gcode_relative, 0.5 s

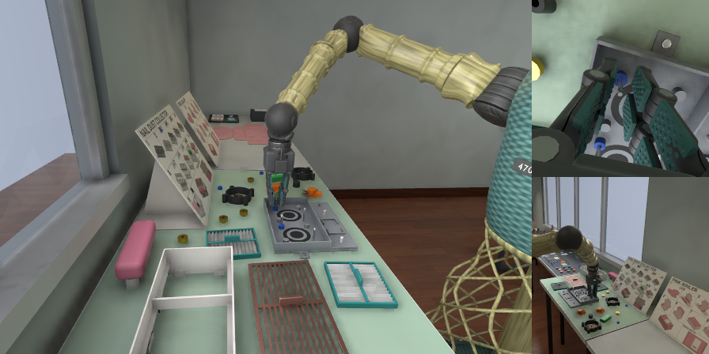R 664 -284 48, 1 0 -100, -100 0 -1, 18. Base. Camera 797 507 426, -12 -92 -36, -99 11 4

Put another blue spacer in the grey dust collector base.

G91 G1 X-0.7 Y-0.1 Z24.3
